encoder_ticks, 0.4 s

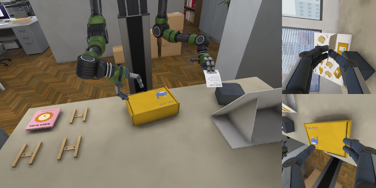R joints 2 36 57 68 -103 88, 646 -80 179, -9 46 -88, 16 -87 -47, 72, tips 0 -45 146, 12 44 147, -12 44 147. L joints 36 -14 106 36 -62 -54, 531 354 162, 98 -17 -7, -7 1 -100, 0, tips 0 5 145, 12 -8 146, -12 -7 147. Torso joints 685. Base. Camera 1224 -75 595, -79 4 -61, 12 99 -8
2073,2458,2693,2820,876,3044,72,0,-45,146,12,44,147,-12,44,147,2457,1889,3255,2454,1347,1430,0,0,5,145,12,-8,146,-12,-7,147,685,0,0,2048

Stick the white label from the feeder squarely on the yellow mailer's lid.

2073,2458,2692,2820,877,3043,73,0,-45,146,12,45,147,-12,44,147,2161,1841,3308,2195,1480,1838,0,0,-7,139,12,1,142,-12,3,142,685,0,0,2048
